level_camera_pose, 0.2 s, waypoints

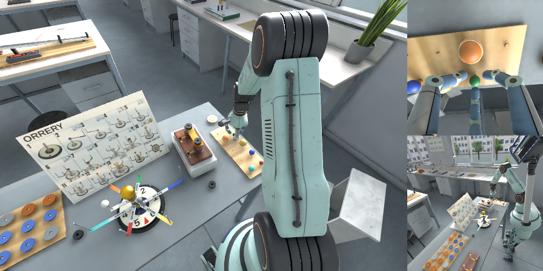R 154 658 540, 1 100 0, 6 0 100, 34, tips 0 -25 147, 21 12 146, -21 13 146. Base. Camera 1541, 0 78 63, 100 0 0
R539664385501600500506500600034t500500500i500500500m500500500 B500500500

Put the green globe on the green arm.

R539664385501600500506500600025t500505500i496498500m504498500
